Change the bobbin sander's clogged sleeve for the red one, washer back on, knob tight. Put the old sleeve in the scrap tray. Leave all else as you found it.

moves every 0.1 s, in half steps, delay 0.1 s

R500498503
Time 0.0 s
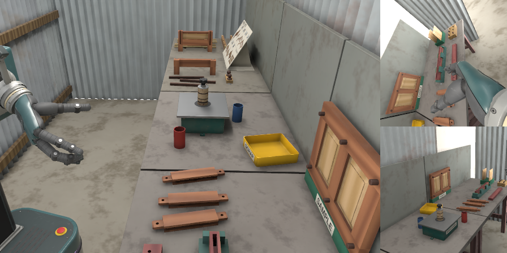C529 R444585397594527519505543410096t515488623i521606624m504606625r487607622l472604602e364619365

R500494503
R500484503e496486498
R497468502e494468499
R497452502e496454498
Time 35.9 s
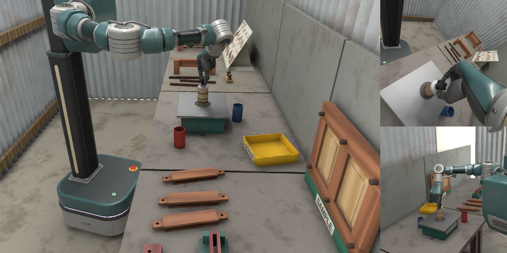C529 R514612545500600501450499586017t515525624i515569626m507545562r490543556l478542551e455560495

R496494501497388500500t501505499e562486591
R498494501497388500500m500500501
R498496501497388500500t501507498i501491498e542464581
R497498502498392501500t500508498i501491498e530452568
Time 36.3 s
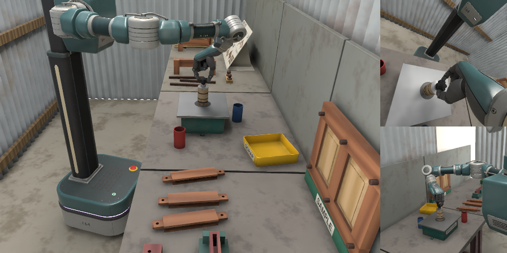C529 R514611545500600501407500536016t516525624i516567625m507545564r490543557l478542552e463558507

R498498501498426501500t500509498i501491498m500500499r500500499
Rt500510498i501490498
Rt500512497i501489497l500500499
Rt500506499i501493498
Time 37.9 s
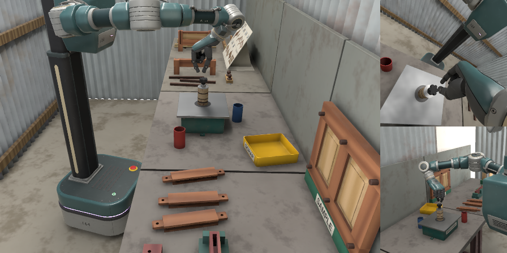C529 R512603548500600500403500523000t515537625i516557626m506544574r490540566l479539559e465546512

R498500501i501494500
R498500501500514500500t500494500i499506499
R498498501500534500500t500487500i498513499
R498500501500564500500t500482500i499518499e481504462
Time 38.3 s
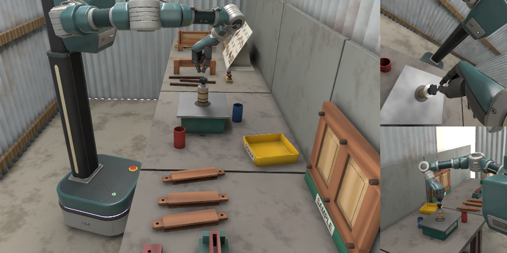C529 R512603548500600500404500529000t515537625i516556626m506544575r490540566l479539560e464546511

R500500500499592498500t500483500i499518500
R499500498499608498500e450498422
R499500498502614499500e437494415
R498500501502614499500
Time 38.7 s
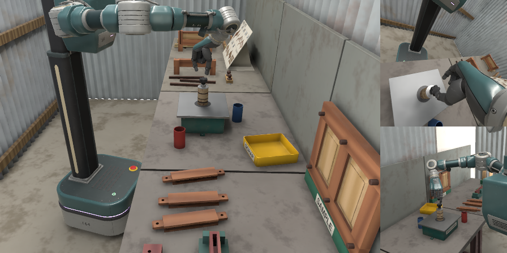C529 R512604547499600499448501585027t515518625i515576626m506544575r490540566l479539560e455546496

R501498502502616499500e424480425
R501500502500616497500
R501500502500614497500e428452452
R500500503500606497500
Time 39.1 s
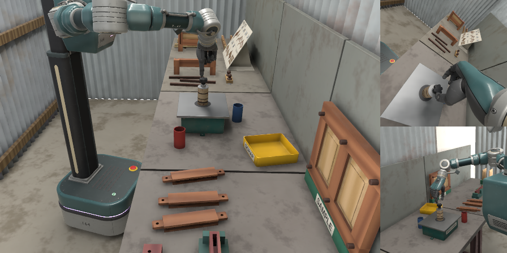C529 R512604547499600499515501599028t515517625i515576626m506544575r490540566l479539560e444542485

R500498503502594496500e458422497
R501500504500584497500
R501500504502570499500
R499498506502556499500e498408557
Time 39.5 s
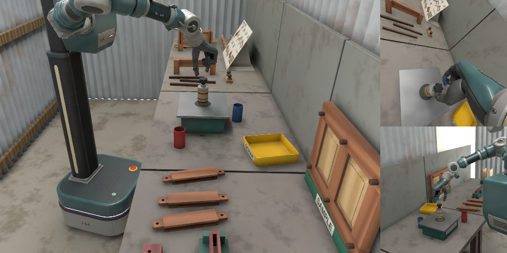C529 R512604547500600499574501567028t515517625i515576626m506544575r490540566l479539560e434522486

R500498503500546500500
R498498501500542500500e506422571
R498500501500542500500e508452550
R498500501500546500500e506478528
